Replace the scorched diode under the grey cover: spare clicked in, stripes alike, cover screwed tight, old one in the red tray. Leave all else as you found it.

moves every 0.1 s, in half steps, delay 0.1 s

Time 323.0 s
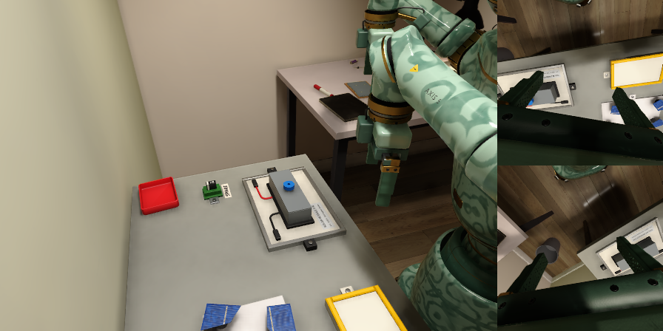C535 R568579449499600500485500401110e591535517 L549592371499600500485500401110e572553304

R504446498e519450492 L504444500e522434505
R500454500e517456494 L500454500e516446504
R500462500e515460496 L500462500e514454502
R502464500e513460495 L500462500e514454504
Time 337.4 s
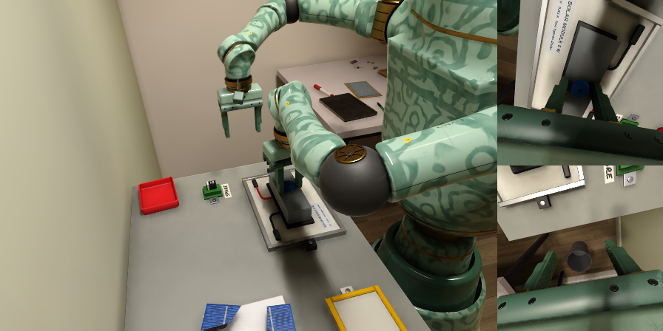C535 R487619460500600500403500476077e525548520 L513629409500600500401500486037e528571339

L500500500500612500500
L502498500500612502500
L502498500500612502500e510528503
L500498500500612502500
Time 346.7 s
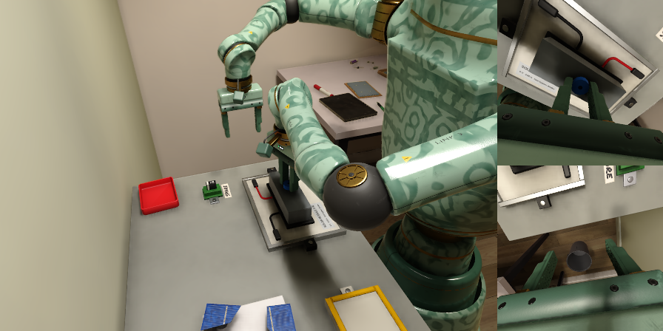C535 R487619460500600500403500476077e525548520 L513628409500600500427500568025e529574340

L500502498500382500500
L500502498500382500500
L500502498500382500500
L500502498500382498500e494476499
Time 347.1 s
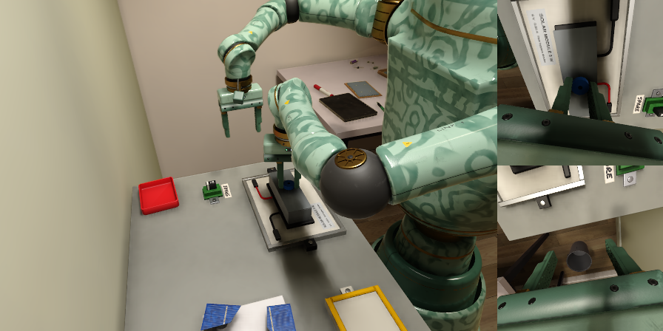C535 R487619460500600500403500476077e525548520 L513628409500600500401500486025e527568340

L500502498500380498500
L502502498500380500500
L502502498500382500500
L502502498500380498500e496476502
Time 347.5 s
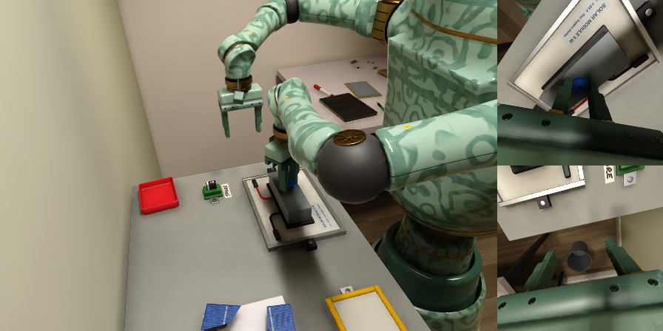C535 R487619460500600500403500476077e525548520 L513628410500600500449499414025e526561340

L502502498500380500500
L502502498500382500500
L502502498500386500500
L502502498500400500500
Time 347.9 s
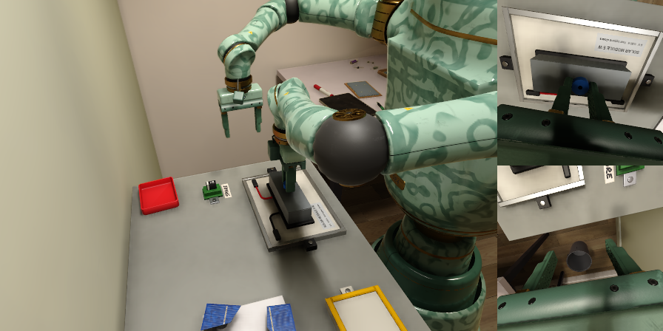C535 R487619460500600500403500476077e525548520 L513628409500600499535500406025e525554342

L502502498500438500500e500490502
L502502498500478500500
hold
hold
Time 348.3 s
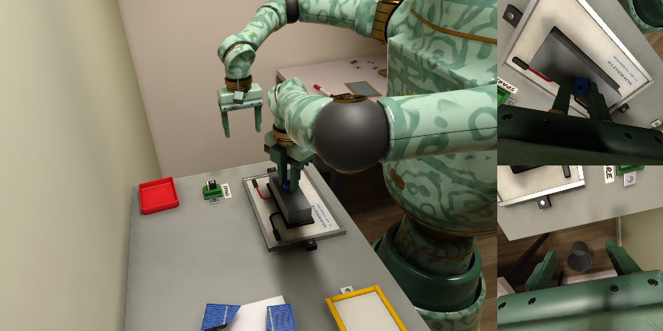C535 R487619460500600500403500476077e525548520 L513628409500600500568500426025e525553342

L500500500500500500500
hold
hold
hold
L500500500500500500500
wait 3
L500500500500506500511
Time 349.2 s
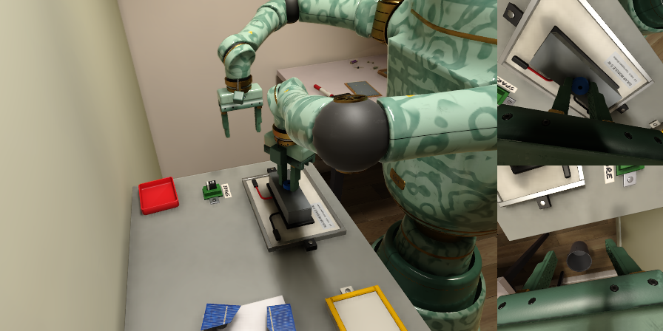C535 R487619460500600500403500476077e525548520 L513628409500600500568500427025e525553342

L500500500500532500500
L502502500500562500500
L504502500500590500500
L502500500500610500500
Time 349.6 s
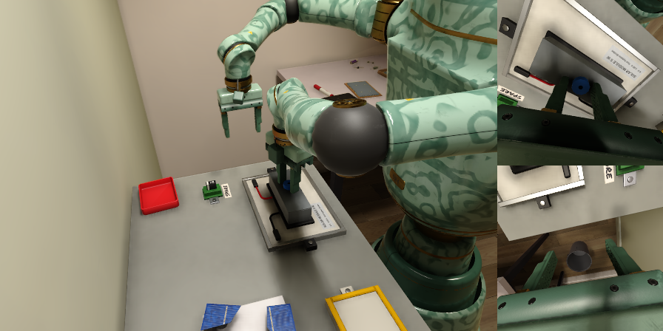C535 R487619460500600500403500476077e525548520 L513628409500600499532499405036e525556341

L500498500500618500500
L500500500500618500500
L502500500500620500500e507538493
L502498500500620500500
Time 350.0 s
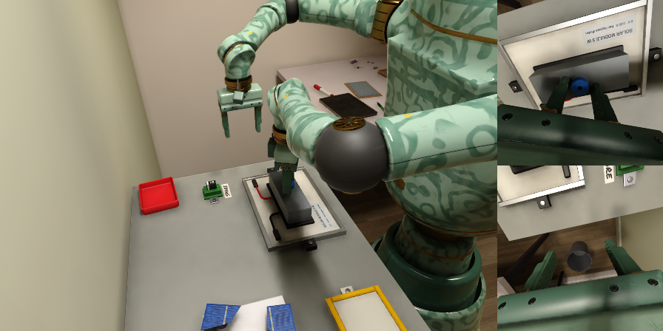C535 R487619460500600500403500476077e525548520 L513628409500600500456499410036e526563340

L502500500500618500500
L500500500500618500500
L500500500500618500500
L502500498500618500500e508532499
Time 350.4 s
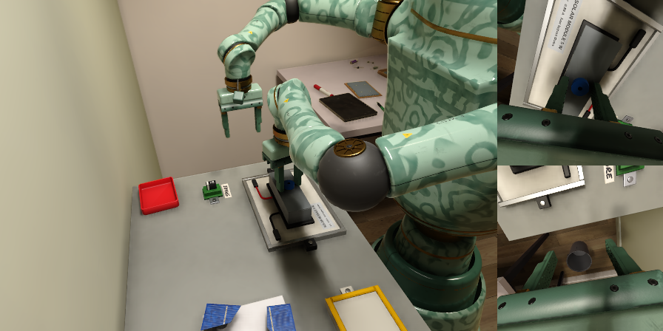C535 R487619460500600500403500476077e525548520 L513628409500600499402500479036e528569340

L502498500500618502500
L500498500500620502500
L500500500500620500500
L502500500500618500500e510532501
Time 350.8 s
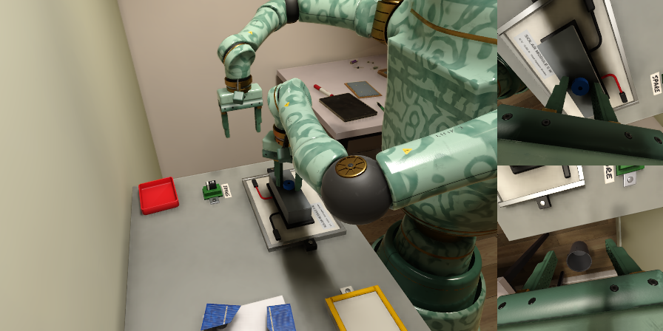C535 R487619460500600500403500476077e525548520 L513628409500600499422500563036e529575340

L502498500502618500500
L502500500500618502500
L500500500500620502500
L500498500500618502500e513530508
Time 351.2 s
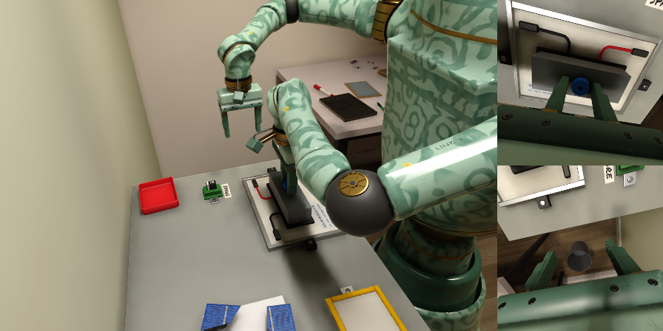C535 R487619460500600500403500476077e525548520 L513628409500600499500501600036e532581341

L500498500500618500500
L502500500500620500500
L502500500500620502500e515530508
L500500500500618502500
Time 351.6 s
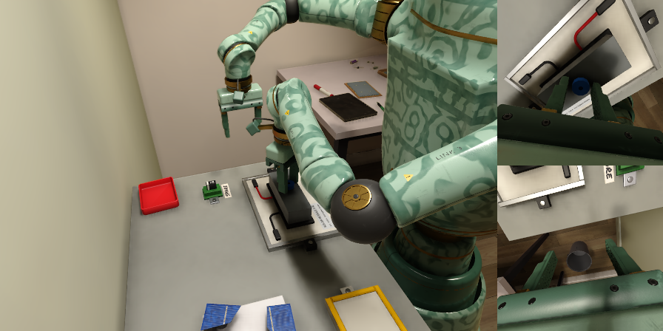C535 R487619460500600500403500476077e525548520 L513628409500600499578500562036e535587343

L500500500500614500500
L500500500500596500480e513524510
L502498500500532502500
L502498500500462500500
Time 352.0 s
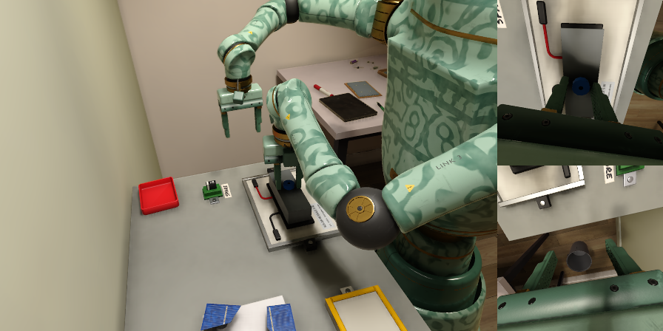C535 R487619460500600500403500476077e525548520 L513629409501600500600499493025e537592344

L500498498500414500500
L500498498500390500500e487476490
L500498500500380500500
L500498500500378500500
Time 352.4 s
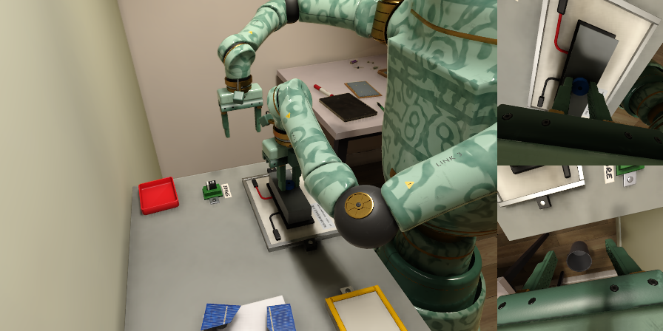C535 R487619460500600500403500476077e525548520 L513628409500600500576500565025e534587342

L500498500500382498500e487472492
L500498500500382498500
L500496500500380498500
L500496500500380498500e489472495
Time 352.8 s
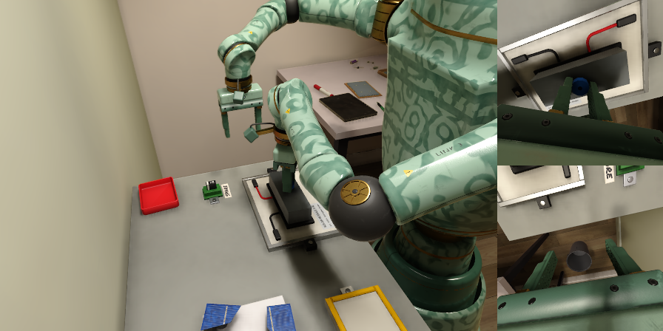C535 R487619460500600500403500476077e525548520 L513628409500600500509500600025e531580341

L500496500500380498500
L500496500500380500500
L500496500500380500500e492472497
L500496500500380498500
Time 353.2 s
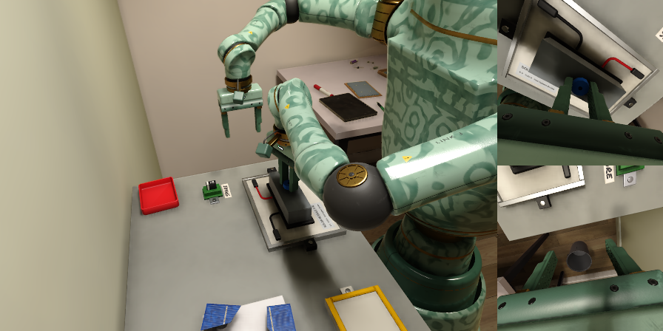C535 R487619460500600500403500476077e525548520 L513628409500600499427500569025e529574340

L500496500500382500500
L500496500500382500500
L500496500500380498500e492472499
L500496500500382500500
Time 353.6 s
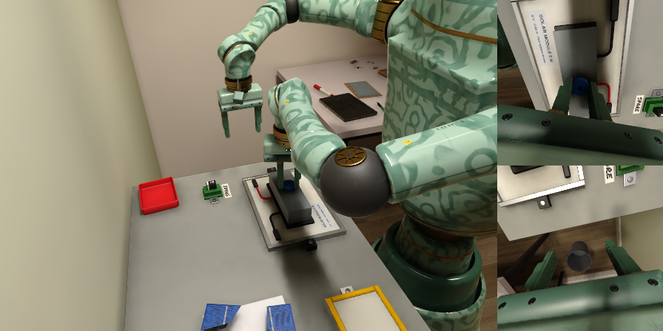C535 R487619460500600500403500476077e525548520 L513628409500600499401500486025e527568340

L500496500500382500500
L500496500500380500500
L500496500500382500500e496472502
L500496500500382500500
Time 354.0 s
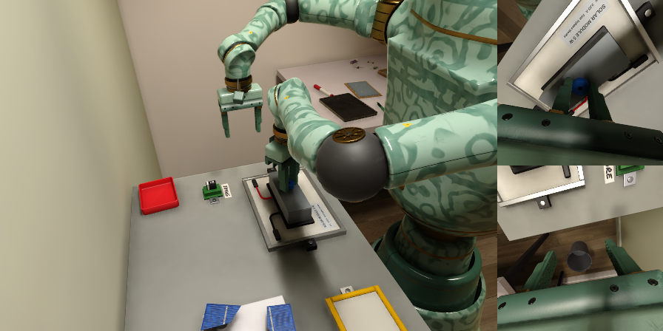C535 R487619460500600500403500476077e525548520 L513628409500600499459499409025e526561341

L500496500500382500500
L500496500500380500500
L500496498500386500500
L500496498500400500500e500474504
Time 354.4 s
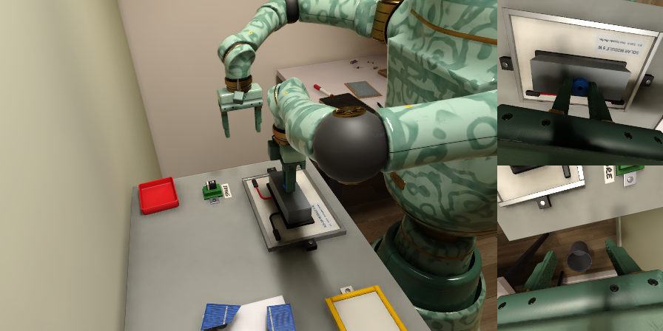C535 R487619460500600500403500476077e525548520 L513628410500600499535499406025e525554342

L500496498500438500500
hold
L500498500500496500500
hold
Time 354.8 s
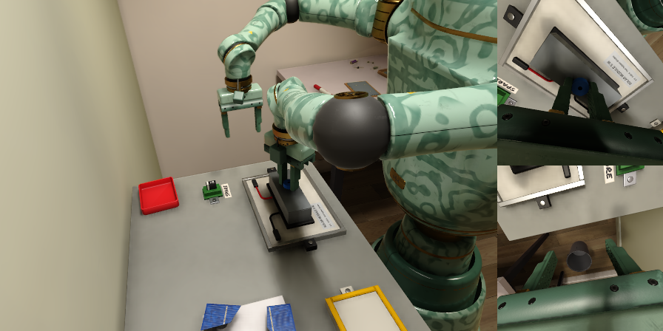C535 R487619460500600500403500476077e525548520 L513627410500600500567500426025e525552342

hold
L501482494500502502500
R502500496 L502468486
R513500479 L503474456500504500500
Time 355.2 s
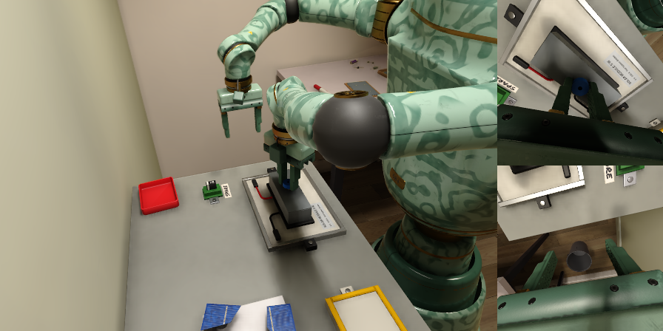C535 R487619460500600500403500476077e525548520 L512625409499600500567500426025e525549340

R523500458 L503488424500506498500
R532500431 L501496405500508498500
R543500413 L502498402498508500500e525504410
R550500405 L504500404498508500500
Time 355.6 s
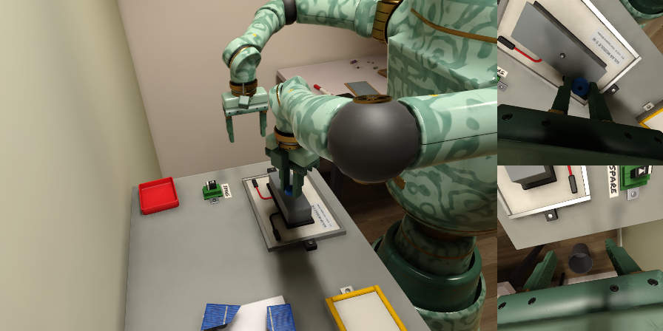C535 R493619448500600500403500476077e519549513 L513622392500600500563500423025e529548322

R550500405 L504500404500508500500
R550500405502500500500 L502500403500508500500
R550502403 L502500403498508500500
R548502405 L502500403498508500500
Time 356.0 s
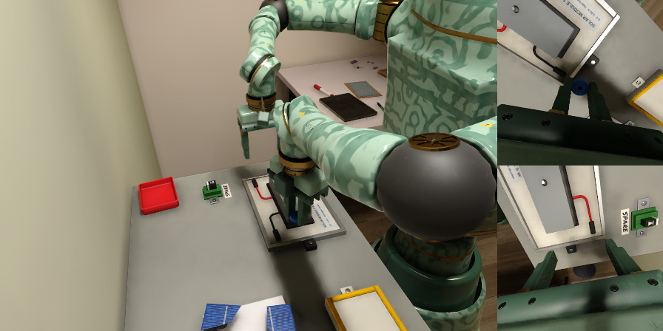C535 R505620425500600501403500476077e510551496 L514622368500600500558500419025e539549304

R545502413 L501500405500508500500
R536500432 L503500408500508500500
R524500455 L502500416498508500500
R513500477 L502500436
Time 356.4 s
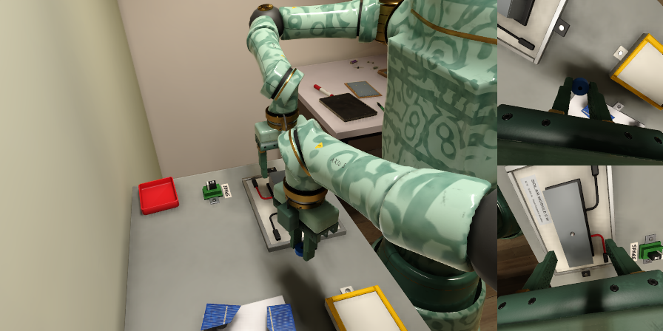C535 R513620409501600500403501476077e506553481 L514623348500600500553500415025e552550290

L501500458498502500500
L500498480500502500500
L501498494
R500498500500500502500
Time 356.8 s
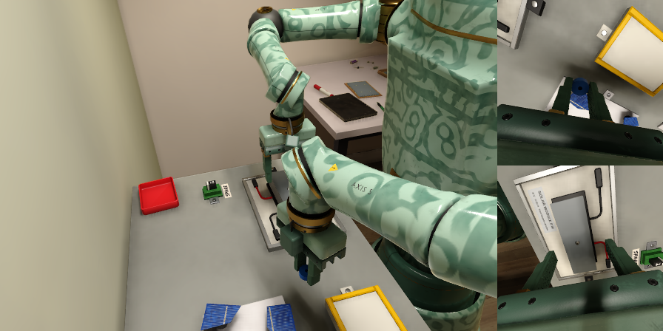C535 R514620408501600500403501476077e506553480 L514623342500600500551500414025e556550286

hold
hold
R502500502
hold
R504508502500500500497
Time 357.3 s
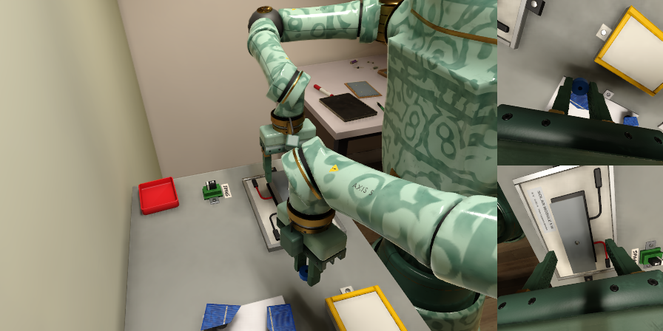C535 R514620409500600500403500476077e506553480 L514623342500600500552500414025e556550286

R505524505
R507542507500500500496
R507556509
R505556507
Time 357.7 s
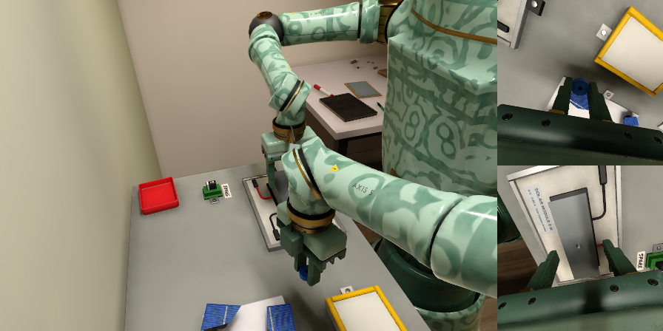C535 R515630410500600500403500476070e507558481 L514623342500600500552500414025e556550286

R502544502
R502526500
R502510500
hold
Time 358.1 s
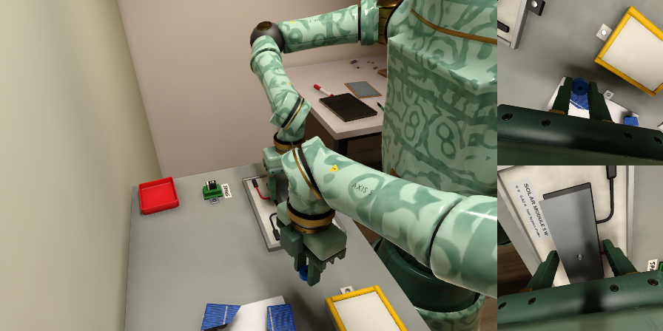C535 R515635410500600500403500476070e507562480 L514623342500600500552500414025e556550286

hold
R500498500500500500480
hold
hold
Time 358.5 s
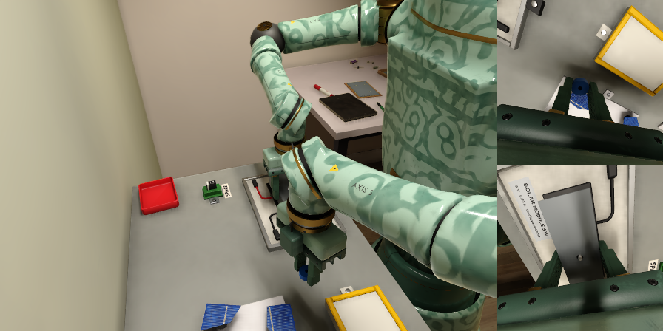C535 R515635410500600500403500476055e507562480 L514623342500600500552500414025e556550286

hold
R502488500
R502470500
R502452500
R500440500
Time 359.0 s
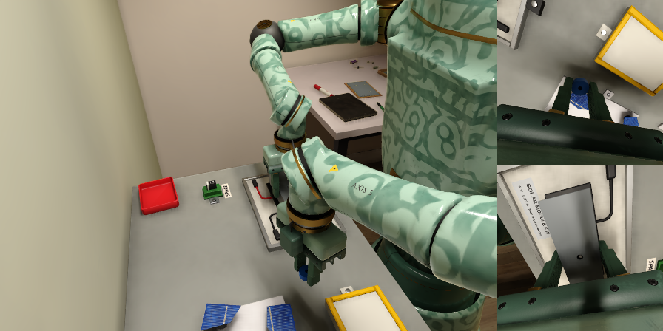C535 R515631410500600500403500476055e507558481 L514623342500600500552500414025e556550286

R485446490
R457460471
R435478456
R424490446
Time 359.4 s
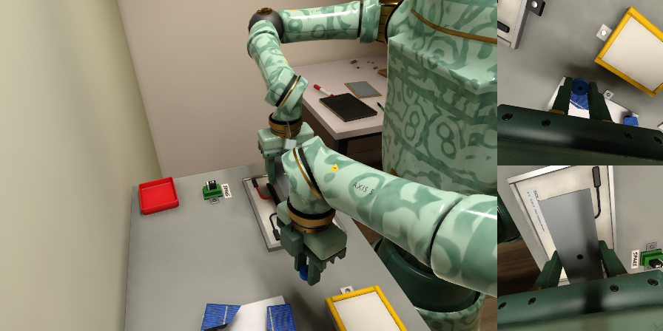C535 R507621405500600500403501476055e506552476 L514623342500600500552500414025e556550286

R418496444
R418496446
R418500446498500502500
R420506446
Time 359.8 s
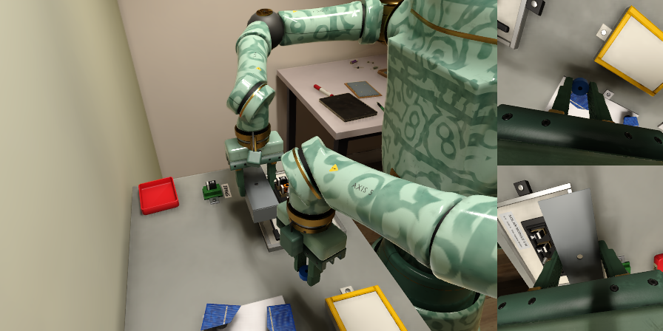C535 R491620394501600501403501476055e505552462 L514623342500600500552500414025e556550286

R435526456
R457550473
R479564487
R492568497
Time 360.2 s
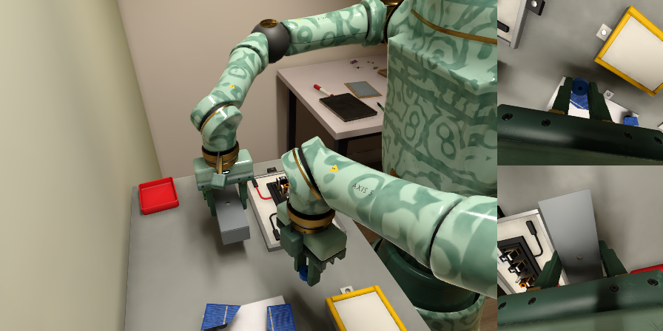C535 R480628386501600500403501476055e507558451 L514623342500600500552500414025e556550286

R498558500
R502538500
R502520500
hold
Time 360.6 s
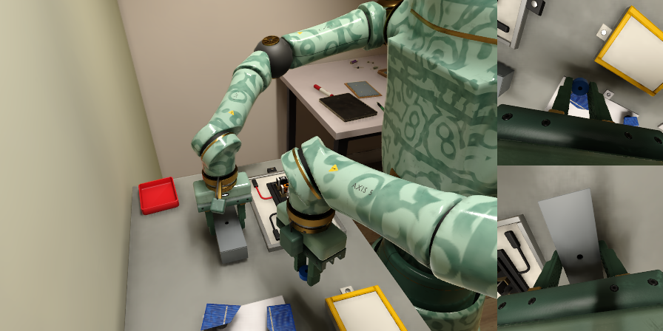C535 R479639386501600500403501476055e509563449 L514623342500600500552500414025e556550286

hold
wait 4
R502500502
hold
hold
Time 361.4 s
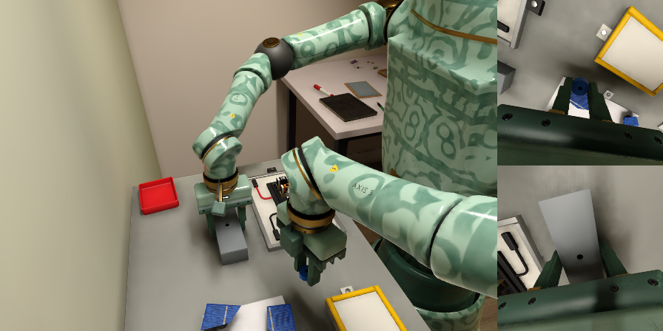C535 R479639386500600500403500476055e509564450 L514623342500600500552500414025e556550286

R500498500
R500498500500500500516
hold
hold
hold
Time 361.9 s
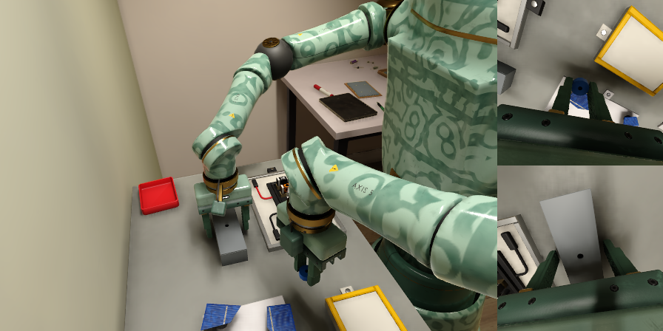C535 R479639386500600500403501476071e509564449 L514623342500600500552500414025e556550286

R502496500
R502478500
R505456505500500500495
R524444519e487472541
R546448538500500500493
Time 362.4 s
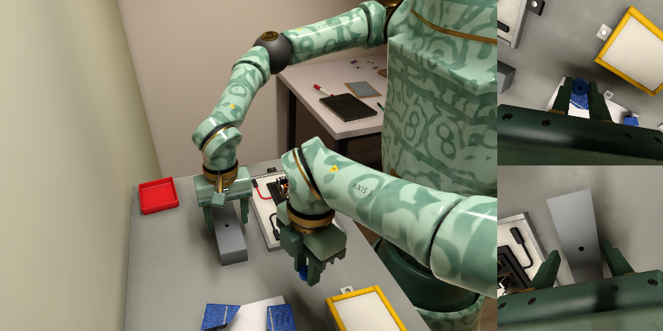C535 R481631388500600500403500476066e507559454 L514623342500600500552500414025e556550286

R564464556
R577478566500500498493
R582486570
R582488570502500498494
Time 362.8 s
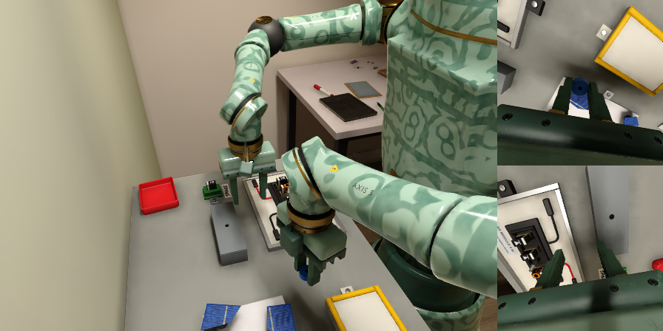C535 R496625401500600499403499476052e505555472 L514623342500600500552500414025e556550286

R580488568
R577490566502500498497
R560492552
R542494535
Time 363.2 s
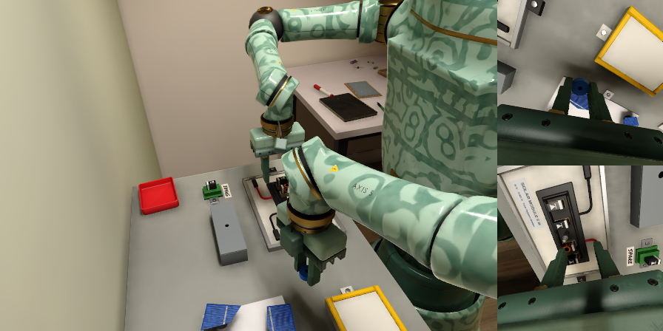C535 R511623414499600500403499476043e507553485 L514623342500600500552500414025e556550286

R522496517
hold
R502500500
hold
hold
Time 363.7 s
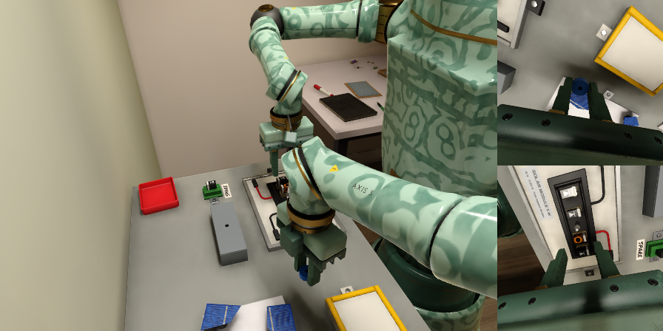C535 R514622416500600500403500476043e508553487 L514623342500600500552500414025e556550286

hold
R502516500
R502534500500502500500
R500546500 L500500500
R500552500
